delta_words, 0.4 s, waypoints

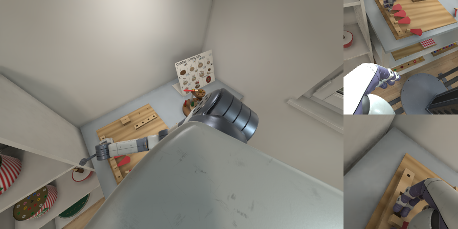R -412 748 238, -6 100 -5, -60 1 80, 24, tips 15 27 124, 24 66 125, 6 66 125, -10 40 66, -21 39 60. L -262 514 -301, 68 74 1, 41 -37 -83, 96, tips 15 12 123, 21 -106 124, 4 -106 125, -13 -107 122, -28 -104 102. Base. Head -58 55. Camera 1550, 0 82 58, 100 0 0

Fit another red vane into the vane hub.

R down 1 tipaway 0 close 9t500504500i500495500m500496500r500500500l500500500 L right 0 B500500500 E500500
